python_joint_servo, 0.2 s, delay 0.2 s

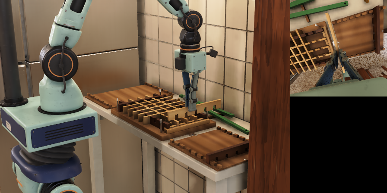R joints 15 19 -4 118 2 43 -21, 425 -133 113, 1 0 -100, 0 -100 0, 7. Torso joints 424. Base. Camera -465 -1295 590, 50 81 -29, 85 -53 -3
arm.servo_j([0.261, 0.326, -0.074, 2.054, 0.038, 0.752, -0.361])
arm.gripper.move(0.007)
torso.move(0.424)
base.move(0.000, 0.000, 0.000)

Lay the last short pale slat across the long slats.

arm.servo_j([0.070, 0.293, -0.021, 2.121, 0.019, 0.721, -0.108])
arm.gripper.move(0.000)
